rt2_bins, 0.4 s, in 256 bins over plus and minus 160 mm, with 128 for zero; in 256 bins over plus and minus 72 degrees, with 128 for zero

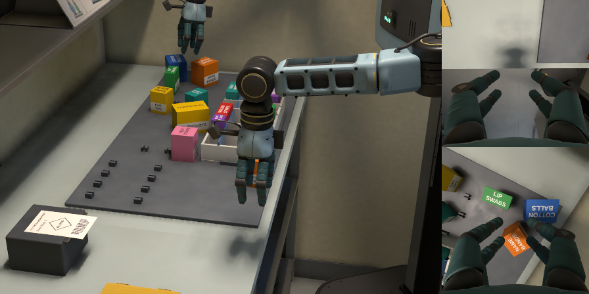R 451 -583 131, 16 -2 -99, -8 -100 0, 37, tips 19 -27 132, 19 26 131, -19 27 131, -19 -27 131. L 561 262 133, 0 0 -100, -51 -86 0, 49, tips 19 32 131, 19 -32 131, -19 -32 131, -19 32 131. Base. Camera 992 1366 810, -28 -85 -45, -95 31 0

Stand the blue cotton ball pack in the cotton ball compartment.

0 127 126 127 128 128 128 171 128 128 128 128 128 128 128 128 128 128 128 128 127 126 129 128 128 128 144 128 128 128 128 128 128 128 128 128 128 128 128 128 129 128
